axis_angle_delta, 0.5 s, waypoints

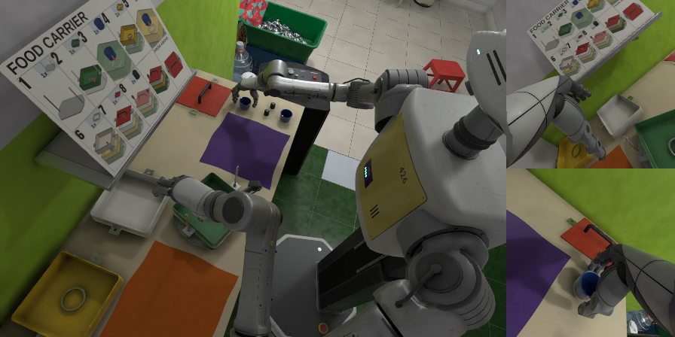R 449 -628 850, 0 0 -100, 97 -26 0, 72, tips 11 7 134, 25 95 135, 7 95 135, -12 95 131. L 571 39 1135, 28 -13 -95, -86 40 -31, 104, tips 9 10 133, 25 -112 135, 6 -113 135, -11 -113 131. Base. Camera 464 366 1817, -7 -55 -83, -99 -8 14

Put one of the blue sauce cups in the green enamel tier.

right position: 0.0 0.0 0.0; gripper: 5.3; thumb: 0.2 0.9 0.0; index: 0.0 -1.2 0.0; middle: 0.0 -1.0 0.0; ring: 0.0 -1.0 0.0
left position: 0.0 0.0 0.0
base: 0.0 0.0 0.0
